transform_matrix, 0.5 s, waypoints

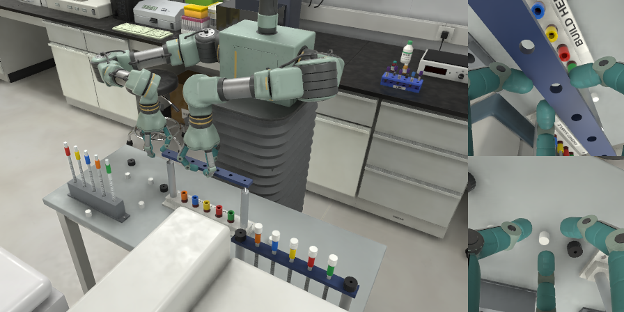R 376 -223 99, 0 0 -100, 17 99 0, 32, tips 0 -23 146, 21 12 146, -21 12 147. L 477 47 180, 2 2 -100, -100 3 -2, 31, tips 0 30 132, 18 -10 131, -17 -10 132. Base. Camera 1181 557 831, -71 -42 -57, -51 86 1
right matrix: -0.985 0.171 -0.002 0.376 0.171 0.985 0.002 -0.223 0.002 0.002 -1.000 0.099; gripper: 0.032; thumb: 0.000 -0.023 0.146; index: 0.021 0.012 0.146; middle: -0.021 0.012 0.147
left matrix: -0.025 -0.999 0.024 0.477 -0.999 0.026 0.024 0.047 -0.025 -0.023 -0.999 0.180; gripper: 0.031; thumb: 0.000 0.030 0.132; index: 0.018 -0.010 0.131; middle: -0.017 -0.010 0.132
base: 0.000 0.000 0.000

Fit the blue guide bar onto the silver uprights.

right matrix: -0.985 0.171 -0.001 0.376 0.171 0.985 0.001 -0.223 0.002 0.001 -1.000 0.099; index: 0.021 0.011 0.147
left matrix: -0.025 -0.999 0.025 0.477 -0.999 0.025 0.025 0.049 -0.026 -0.025 -0.999 0.180; gripper: 0.016; thumb: 0.000 0.026 0.131; index: 0.018 -0.008 0.130; middle: -0.017 -0.007 0.131
